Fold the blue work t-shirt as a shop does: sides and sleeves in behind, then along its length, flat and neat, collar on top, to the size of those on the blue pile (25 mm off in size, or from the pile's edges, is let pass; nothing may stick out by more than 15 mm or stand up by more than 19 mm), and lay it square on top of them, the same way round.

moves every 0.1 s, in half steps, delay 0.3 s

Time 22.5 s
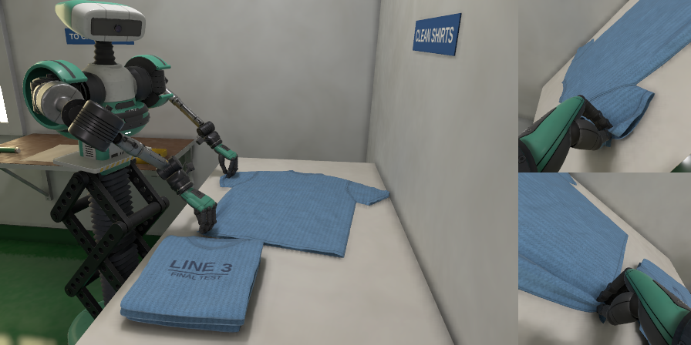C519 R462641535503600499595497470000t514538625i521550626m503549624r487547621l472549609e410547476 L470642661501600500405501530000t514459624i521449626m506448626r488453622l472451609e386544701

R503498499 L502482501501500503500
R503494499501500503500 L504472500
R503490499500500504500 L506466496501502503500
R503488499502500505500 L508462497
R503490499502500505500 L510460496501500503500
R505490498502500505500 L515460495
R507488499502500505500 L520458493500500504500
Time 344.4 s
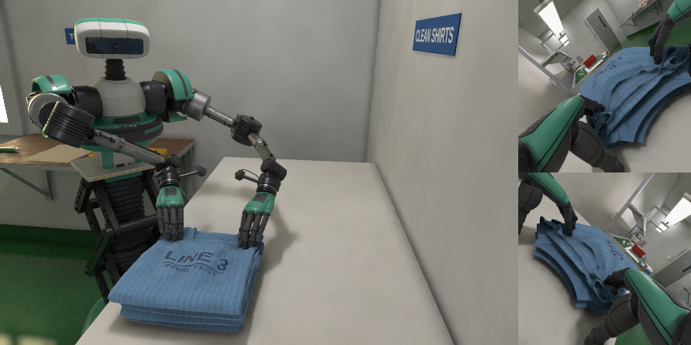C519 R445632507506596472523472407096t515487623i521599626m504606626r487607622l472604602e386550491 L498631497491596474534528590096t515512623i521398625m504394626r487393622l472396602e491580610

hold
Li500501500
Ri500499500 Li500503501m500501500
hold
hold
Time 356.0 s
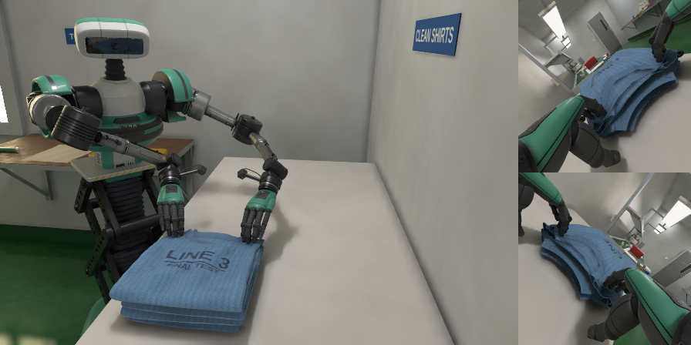C519 R444631513508595469523468408071t515504624i521589625m504590625r487591622l472594607e390552494 L500632505490595470533532589067t515493624i521414625m504409625r487408622l473408608e492581619

R500486500492500499500t500510500i500489500m500488500r500488500l500489500 L501486503492500503500t500491500i500505500m500512500r500512500l500512500
R500484500493498497500t500509500i500495500m500495500r500495500l500490499 L499486502492500503500t500498500i500505500m500505500r500511500l500505500
R502484501493498497500t500502500i500494500m500495500r500495500l500497500 L498484499492500503500t500498500m500505500r500506500l500504500
R503484499492500499500t500503500l500495500 L498482499490500503500t500498500i500503500m500501500r500507500l500505500
R504484500490500498500t500503499i500497499m500498499l500497500 L500484500490500503500t500501500i500501500r500502500l500503500
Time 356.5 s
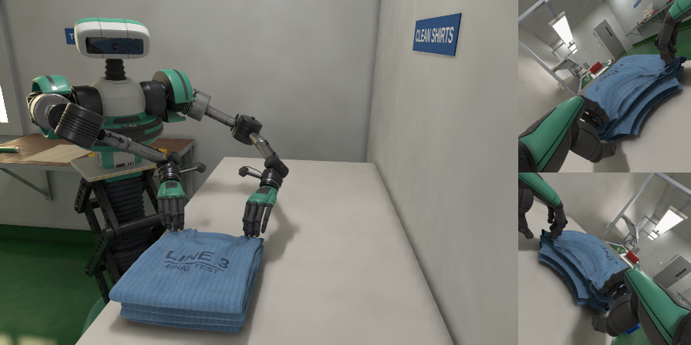C519 R445628513510592462523461411038t515520625i521573626m504573625r487573622l473577609e391551495 L499628505487592464532538587035t515478624i521428625m504427625r487426622l473426609e491582621

R504484501491500496500t500501500i500499500m500499500l500500499 L499484502492500503500t500497500i500502500m500501500r500502500l500502500
R502484501491500496500t500503500i500499500l500499500 L499484502491500505500t500499500i500499500m499502500r500498500l500498500
R503484499492498499500t501509498i500495499m500498500e508488507 L500484500490500504500
R504484500492498499500t500501500i501500500m499500500e511486511 L498484499492500503500m500501500
R504484500490500498500 L498484499492500503500
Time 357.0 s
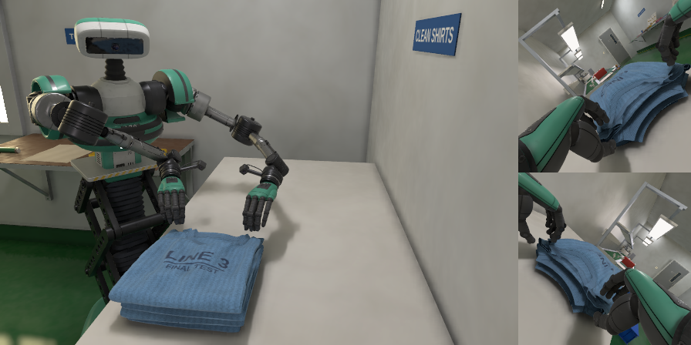C519 R446623513512589455522453414032t515523624i521569625m505570625r487571622l473574609e393549497 L499624505484589457531546583031t515476624i521431625m504429625r487431622l472429609e491583623

R505484498491500496500i500503501 L500484500492500503500
R506486496493500497500 L500486500492498503500
R505488498492498499500 L497486497492498503500
R505488498492498499500 L497488497492500503500
R506490496493500497500 L497488497492500503500
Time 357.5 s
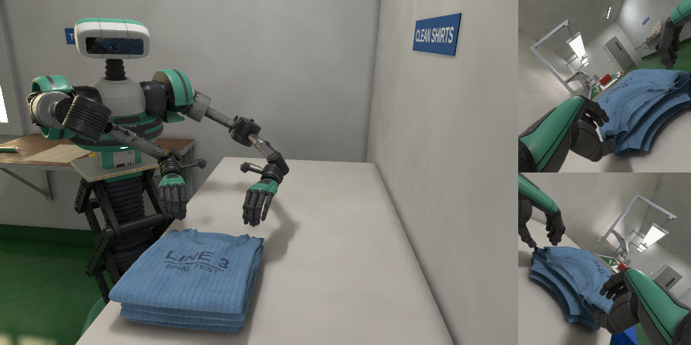C519 R447619512514585448522447418031t515524624i521570626m504570625r487571622l473572609e395547499 L499620504481585450529553580031t515476624i521430625m504430625r487430622l472427609e490585625

R506492491493500497500 L498490495492500503500
R506494491494500498500 L497492492493500501500
R504498491494500500500 L497498492495500502500
R501502492494500500500 L497502492495500502500
hold
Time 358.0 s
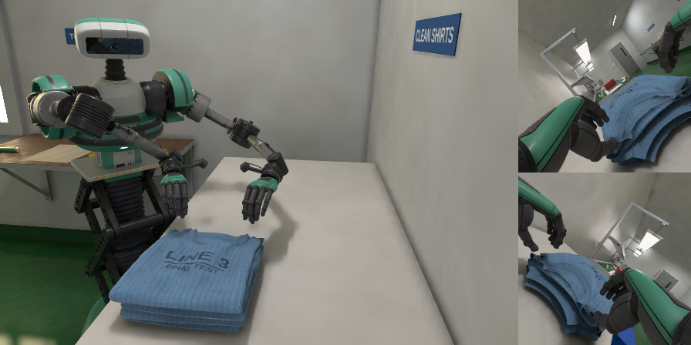C519 R449617510516581443521441422031t515524624i521570626m504570625r487571622l473572609e396546500 L498617503480580444527559576031t515476624i521430625m504430625r487430622l472427609e489587625

hold
hold
L492500499500502500500
L486498499500504500500
L479498498500506500500
L479498498500506500500
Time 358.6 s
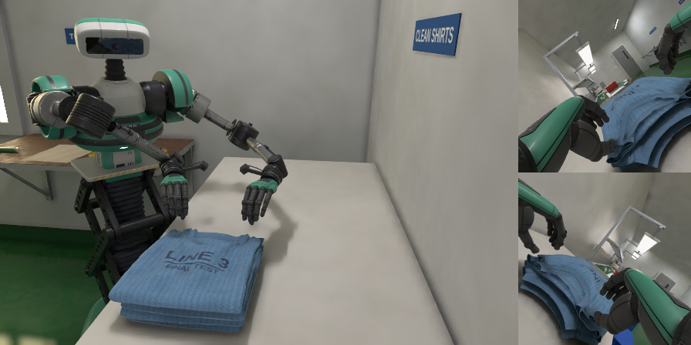C519 R449617509516579441521439424031t515524624i521570626m504570625r487571622l473572609e396546501 L498617502479579442527561574031t515476624i521430625m504430625r487430622l472427609e488588624

L477500497500508500500e503496497
L475500499500508500500
L473500498500508500500
L471502497500508500500
L470506494500508500500
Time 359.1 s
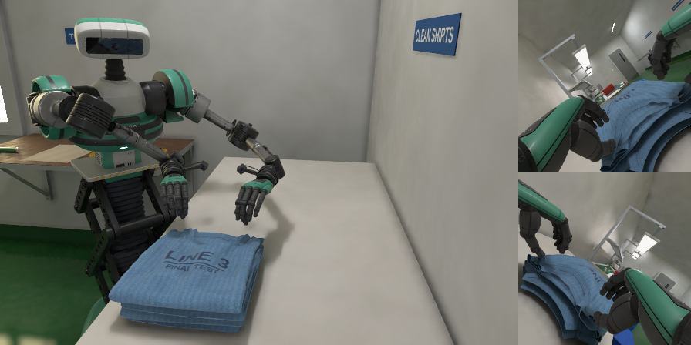C519 R449617509516579441521439424031t515524624i521570626m504570625r487571622l473572609e396546501 L492617501475579444531561573031t515476624i521430625m504430625r487430622l472427609e488588623

L470508494500508500500
L472510495500508500500
L474512496500508500500
L474514494500508500500
L476516495500506500500
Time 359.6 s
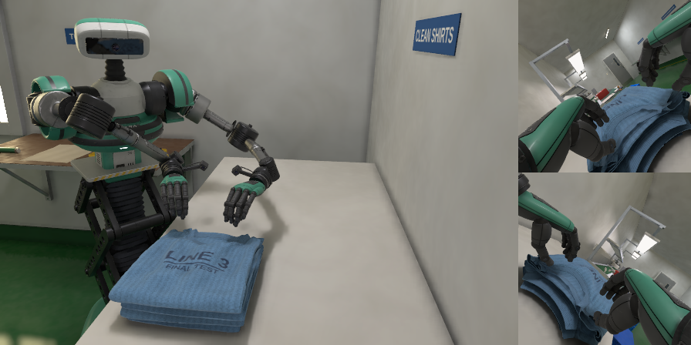C519 R449617509516579441521439424031t515524624i521570626m504570625r487571622l473572609e396546501 L485619500472579446536561570031t515476624i521430625m504430625r487430622l472427609e487590621

L479516494
L481518494
L485518494
L491520496
L495518496
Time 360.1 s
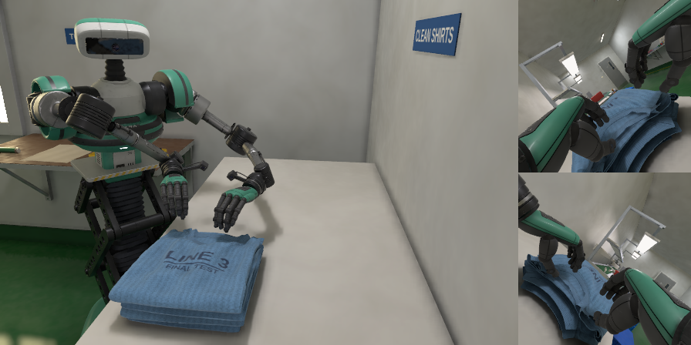C519 R449617509516579441521439424031t515524624i521570626m504570625r487571622l473572609e396546501 L479623498469579447540561568031t515476624i521430625m504430625r487430622l472427609e485592619

L495516496
L496510494
L496504494
L495500491t500501500
L496500490
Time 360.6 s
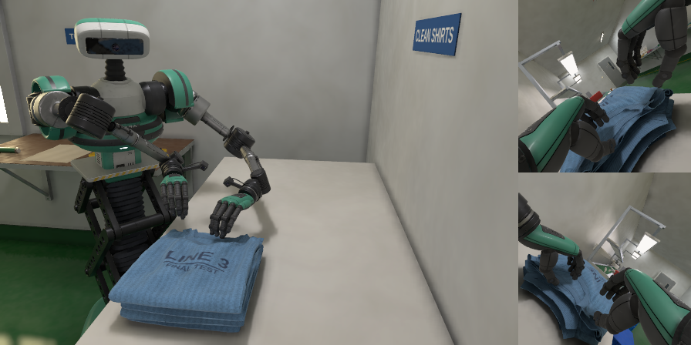C519 R449617509516579441521439424031t515524624i521570626m504570625r487571622l473572609e396546501 L476627497469579447540561568031t515476624i521430625m504430625r487430622l472427609e484595618

L496502490
L497502490
hold
hold
hold
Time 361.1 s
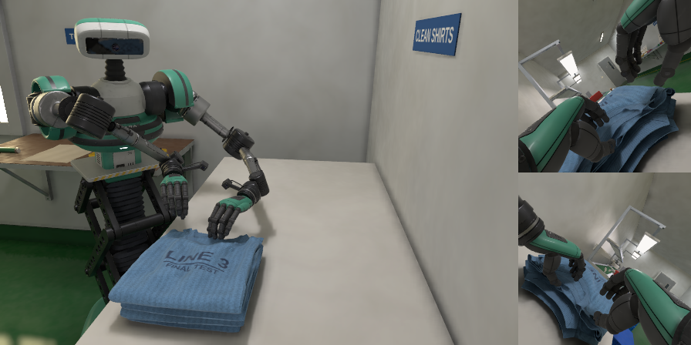C519 R449617509516579441521439424031t515524624i521570626m504570625r487571622l473572609e396546501 L475628495469579447540561568031t515476624i521430625m504430625r487430622l472427609e483595615

hold
L498500499
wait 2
L498502499503500497500t500495500i500505500m500505500r500505500l500505500
L499502497509502493500e514478493
L499500497517502490500t500499500i500501500m499500500r500505500l500506500
L499500497522500487500t501491498i500505499m500502499r500506500l500506500
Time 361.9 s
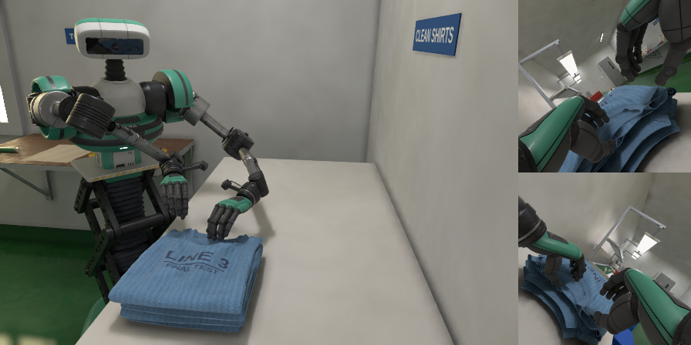C519 R449617509516579441521439424031t515524624i521570626m504570625r487571622l473572609e396546501 L475628494470580448540560569030t515476624i521431625m504431625r487431622l472428609e483595615

L495500496526500484500t502483495i500509497m500505498
L495498491526500484500t502479493i500512497m500507498
L495496491526500484500t501486495i500507498
L494498493523500486500t500496499i500502500m500502500r500502500l500502500
L494498493520500488500t500502502i500500501m500500501
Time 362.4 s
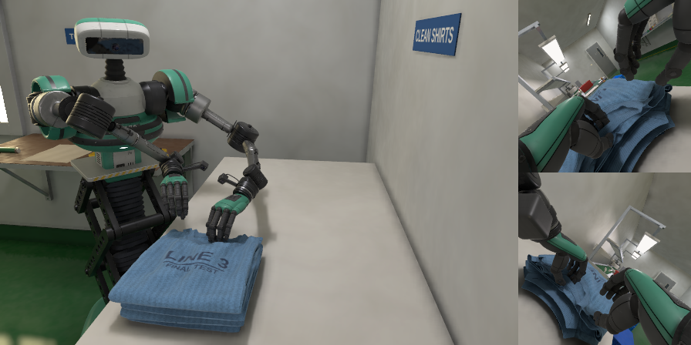C519 R449617509516579441521439424031t515524624i521570626m504570625r487571622l473572609e396546501 L475629494479591465546541579004t517459620i521441623m504438624r487439622l472437609e489585610

L498498495514500491500t499505502r500502500l500503500
L499498497509500493500t499506503i500499501r500502500
Lr500503500l500503500
Lt500504502
Lt500502501m500501501
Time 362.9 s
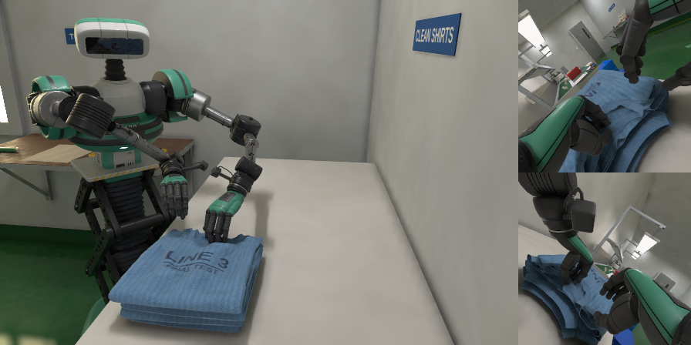C519 R449617509516579441521439424031t515524624i521570626m504570625r487571622l473572609e396546501 L475629493488597480549523584005t516461622i521441624m504439624r487441622l472440609e491579604

Lt500502501r500501500
Ll500501500
Lr500502500
Lt501492498i500504499m500503499l500502500
L498498499t502481493i500510497m500506498
L499498497t503471486i499516494m501509496
L497498497t503473486i499515494m501508497r500501500
Li499516493l501501500
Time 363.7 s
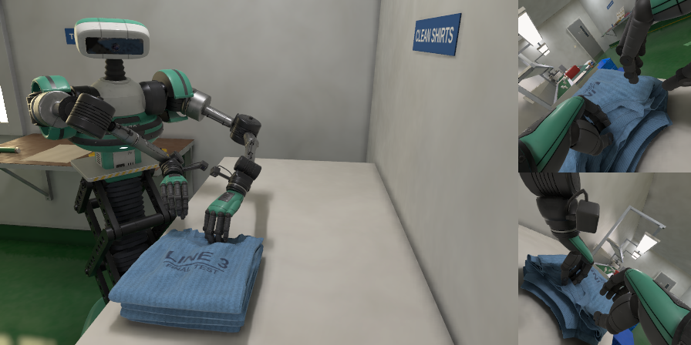C519 R449617509516579441521439424031t515524624i521570626m504570625r487571622l473572609e396546501 L474629493489597480549523584004t516461623i521443624m504441625r487445622l472443609e491578604

Li499517493r500501500
Lt503475487i498518493m500507498r500502500l500502500
Lt503475486m500507497
Lt504474486i499519492l500502500
Lm500507497r500501500
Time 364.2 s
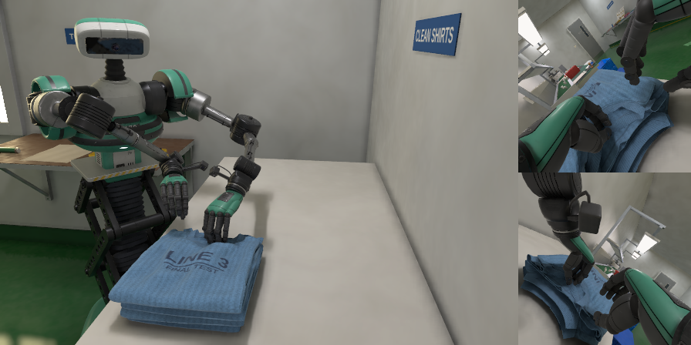C519 R449617509516579441521439424031t515524624i521570626m504570625r487571622l473572609e396546501 L474628492489597480549523584000t516456622i520443625m505446624r487447622l473445609e491578604

hold
hold
L500498500499500502500
L501496503497500501500
L500494504497500501500
L501494507495500502500
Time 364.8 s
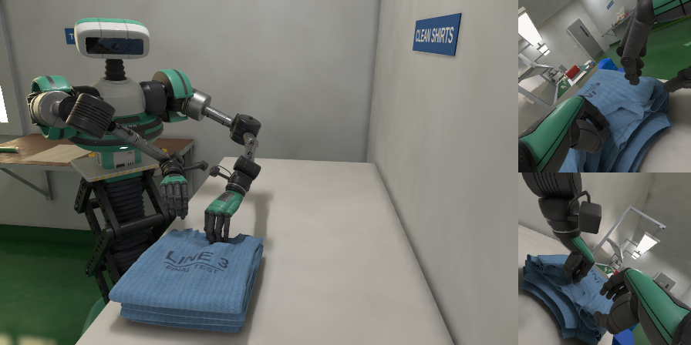C519 R449617509516579441521439424031t515524624i521570626m504570625r487571622l473572609e396546501 L474628492488597480549523584000t514456622i517443625m504446624r487449622l473447609e490579604

L501494509494500504500
L502494512494500504500
L504494512494500504500
L501494513494500504500
L501496513494500504500
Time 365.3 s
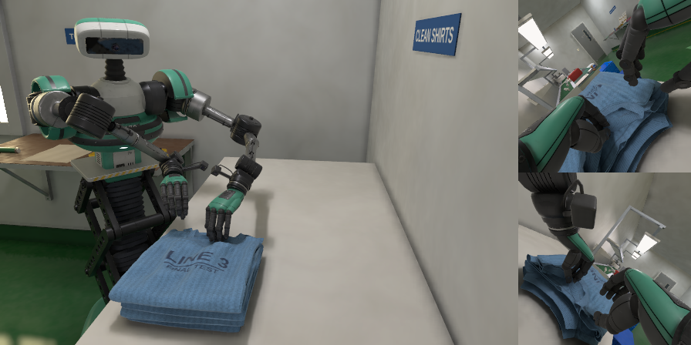C519 R449617509516579441521439424031t515524624i521570626m504570625r487571622l473572609e396546501 L474627494486596476549528583000t514456622i517443625m504446624r487449622l473447609e491579607

L501498513495500502500
L502498512497500503500
L503498508497500503500
L502500505
L499500504i503519492
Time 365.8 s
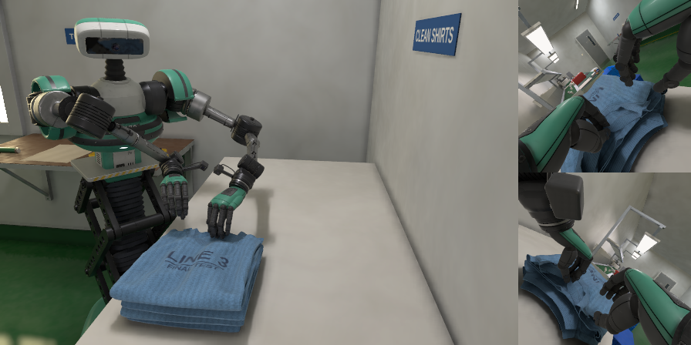C519 R449617509516579441521439424031t515524624i521570626m504570625r487571622l473572609e396546501 L475626497483594471548533581000t514456622i517443625m504446624r487449622l473447609e491581612

hold
Lr500501499
Lt502474486m501507497l500501500
Li493518493r500501500
hold
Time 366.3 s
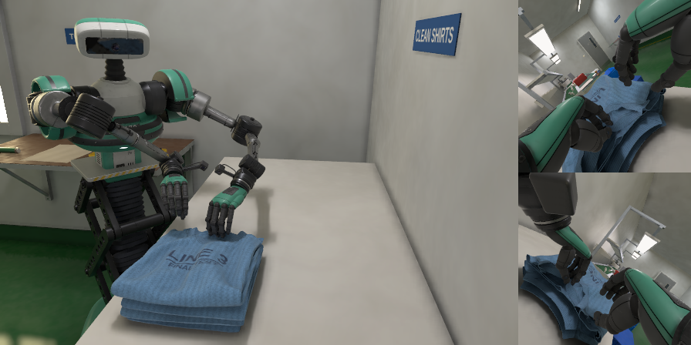C519 R449617509516579441521439424031t515524624i521570626m504570625r487571622l473572609e396546501 L475626498483594470547534581000t518455622i526444625m504447624r487449622l473447609e491581613

Li495519492r500501500l500501500
Lt504474486i499521491m500507497
Lr500501500
Ll500501500
Lm501508496r500501500
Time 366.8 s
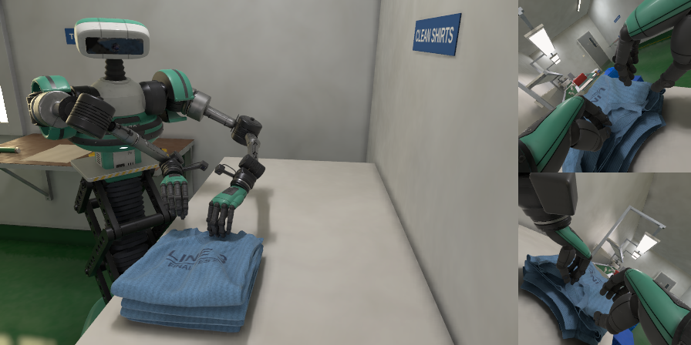C519 R449617509516579441521439424031t515524624i521570626m504570625r487571622l473572609e396546501 L475626498483594470547534581000t517453622i526444626m504447624r487450622l472448609e491581613

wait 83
L501500503
L500498504499502502500e503494503
L500498506
L501498509498504499500
L501500513498504499500
L501500513497504501500
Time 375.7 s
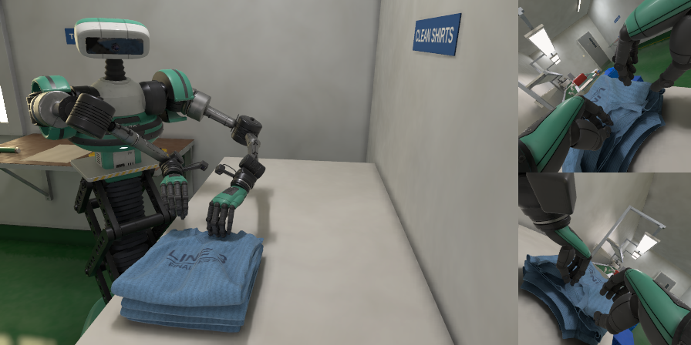C519 R449617509516579441521439424031t515524624i521570626m504570625r487571622l473572609e396546501 L475626498482594470548535581000t517453622i525444626m503447624r487451622l472449609e492580614

L502500512499504502500
L500498511499504502500
L502498512497504501500
L500498511
L501498509500502500500
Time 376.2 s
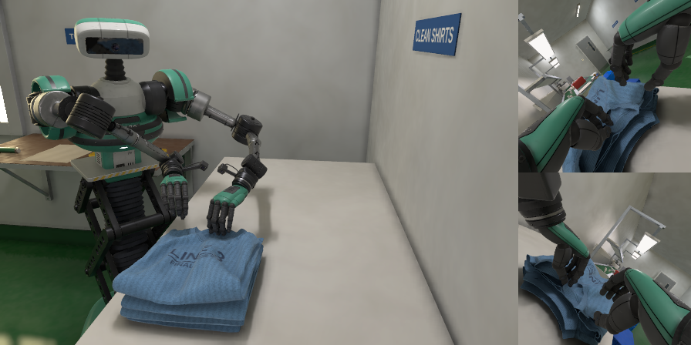C519 R449617509516579441521439424031t515524624i521570626m504570625r487571622l473572609e396546501 L475626501480593470550536578000t517453622i525444626m503447624r487451622l472449609e492581616

L500498506500502500500
hold
hold
hold
hold
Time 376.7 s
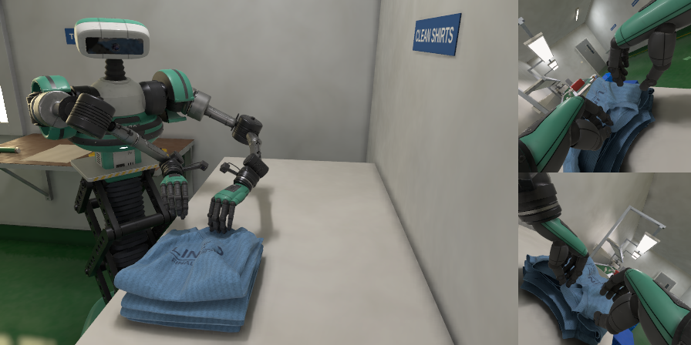C519 R449617509516579441521439424031t515524624i521570626m504570625r487571622l473572609e396546501 L475626503479593469552537577000t517453622i525444626m503447624r487451622l472449609e492581618

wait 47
R497504497504500500500t500502500i500498500r500498500l500498500
R494508493508500501500t501506499i500496499m501499500
R490512492510500502500t500501500i500499500m500498500
R488514491512502503500m500498500
R490516492514502503500i500501500
R491516490514502503500
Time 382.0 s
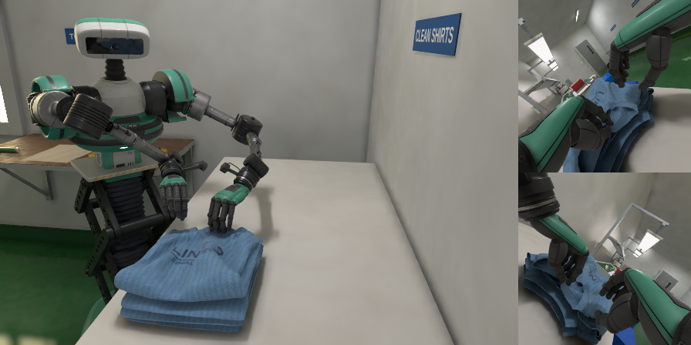C519 R448619508516582445522442421025t515528624i521567625m504569625r488569622l472570609e394546499 L475626503479593469552537577000t517453622i525444626m503447624r487451622l472449609e492581618

R491518490514502503500
R491520490514502503500e486498488
R493518491514502503500
R495516491511502504500
R496516494507500503500
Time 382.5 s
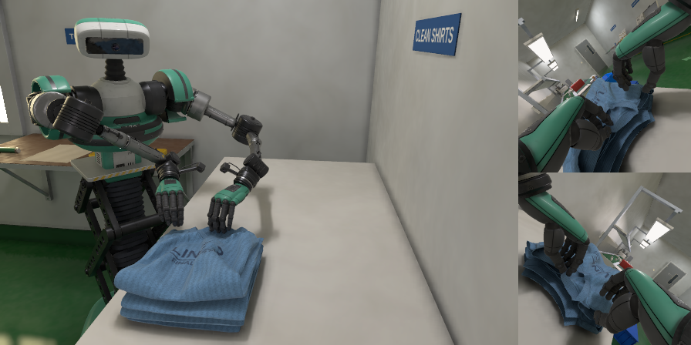C519 R445624506512589455522453414027t515526624i521568625m504568625r488569622l472570609e390547495 L475626503479593469552537577000t517453622i525444626m503447624r487451622l472449609e492581618

R498514495504500501500
R500510494
R501504492
R499500491
R500498489
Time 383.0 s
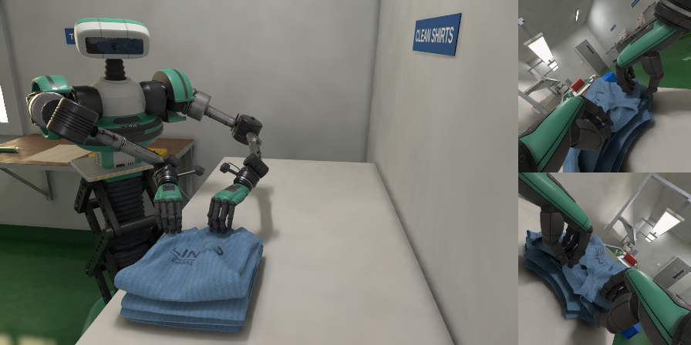C519 R445628504510591461522459411027t515525624i521568625m504568625r488569622l472570609e388548493 L475626503479593469552537577000t517453622i525444626m503447624r487451622l472449609e492581618

R500500489
R501500492e490508492
R500500496
hold
hold
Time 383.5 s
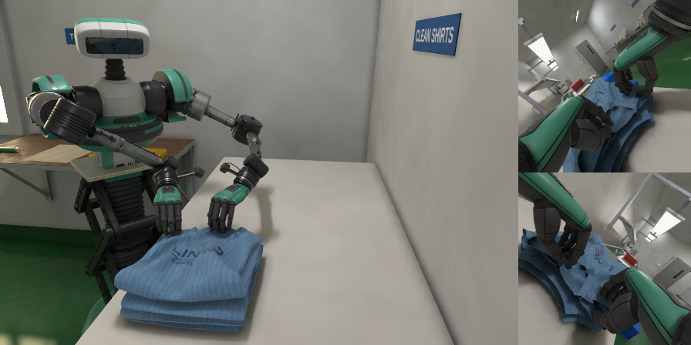C519 R445628502510591460522459411027t515525624i521568625m504568625r488569622l472570609e386549492 L475626503479593469552537577000t517453622i525444626m503447624r487451622l472449609e492581618

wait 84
R501496498t500505500i500496500m500495500r500495500l500495500
R501494496
R502492494t500505500i500496500m500495500r500495500l500495500
R500492494t500504500i500496500m500495500r500494500l500495500
R500494494t500504500i500496500m500495500l500495500
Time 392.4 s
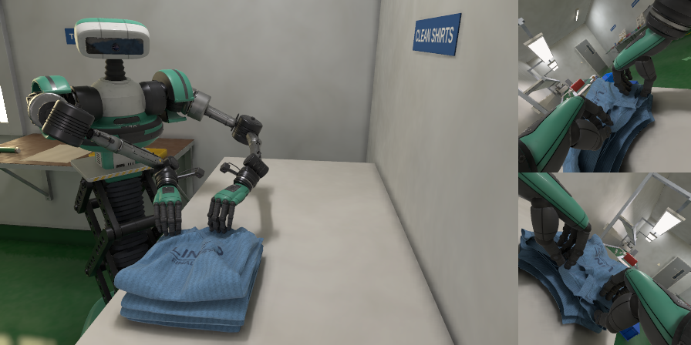C519 R445628501510591460522459411021t515529624i521565625m504564625r488565622l472567609e386549491 L475626503479593469552537577000t517453622i525444626m503447624r487451622l472449609e492581618

R500496496t500504500i500495500m500495500r500494500l500495500
R501496496t500505500i500495500m500495500r500494500l500495500
R501496496t500505500i500495500m500495500r500494500l500495500
R502496494t500505500i500495500m500495500r500494500l500494500
R500498494t500505500i500495500m500494500r500494500l500494500
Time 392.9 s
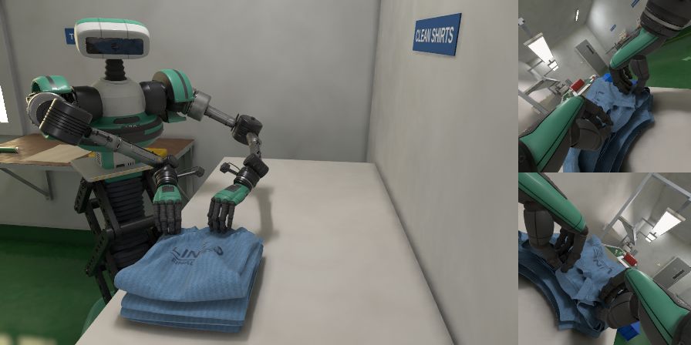C519 R445626500510591460522459411008t515534625i521558625m504557625r487557622l472559609e385548490 L475626503479593469552537577000t517453622i525444626m503447624r487451622l472449609e492581618

Rt500506500i500494500m500494500r500494500l501494500
Rt500508499i500494499m500493499l501495500
Rt500505499i500492498m501493498
Rt501519493i499490496m501493496
Rt503532486i498483493m501490494
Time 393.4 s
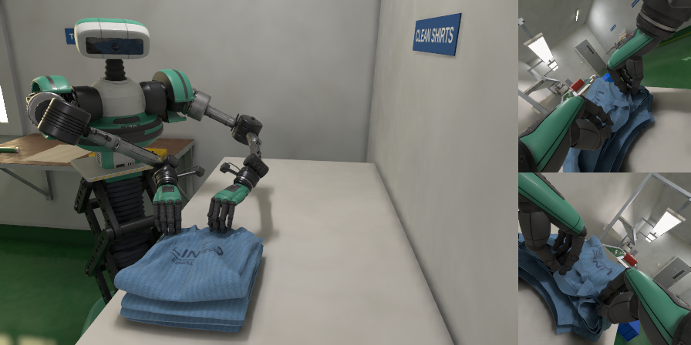C519 R446626499510591460522459411001t515536626i521553626m503552627r487548622l472550610e384547490 L475626503479593469552537577000t517453622i525444626m503447624r487451622l472449609e492581618

Rt504542479i498479490m501487493
R499498504
R500498506498500499500
R498500510496500499500i499477489
R498500510496500499500t505541479
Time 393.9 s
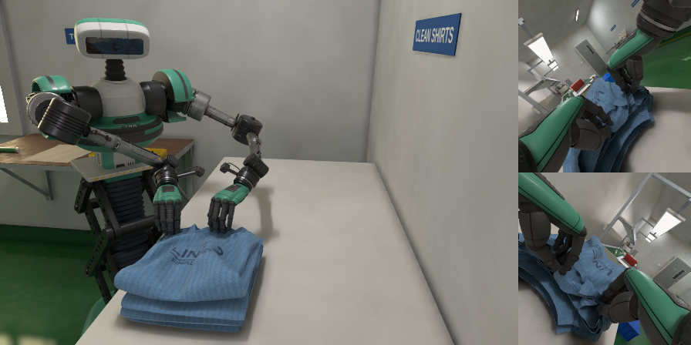C519 R445626499510591460522459411000t514538626i519553626m501551627r487547622l473549609e384547490 L475626503479593469552537577000t517453622i525444626m503447624r487451622l472449609e492581618

R499500513496500499500
R499498514496502499500
R499498514494502500500
R499498514494500500500
R499500514
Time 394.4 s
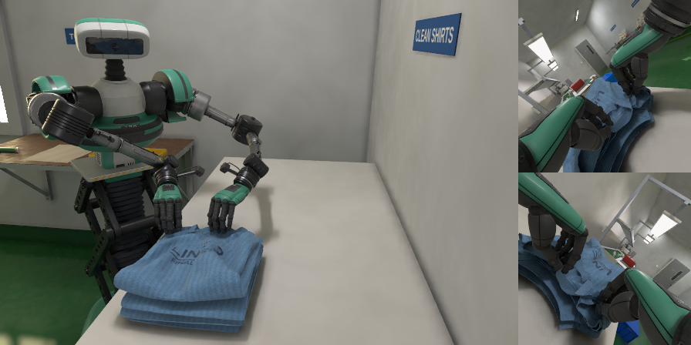C519 R445626502511590457521456413000t516537626i522553626m501552627r487547622l473549609e387549492 L475626503479593469552537577000t517453622i525444626m503447624r487451622l472449609e492581618

R498500516496500499500
R499498514494500498500
R497498512
R498498510496500499500
R499500508
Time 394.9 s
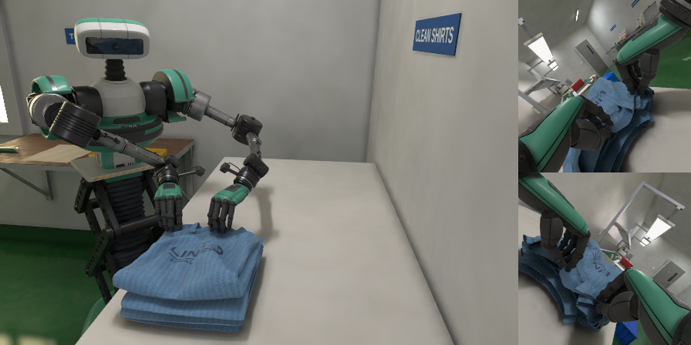C519 R445625505512588453521452415000t516538626i522553626m501552627r487547622l473549609e390550494 L475626503479593469552537577000t517453622i525444626m503447624r487451622l472449609e492581618

hold
hold
hold
hold
hold
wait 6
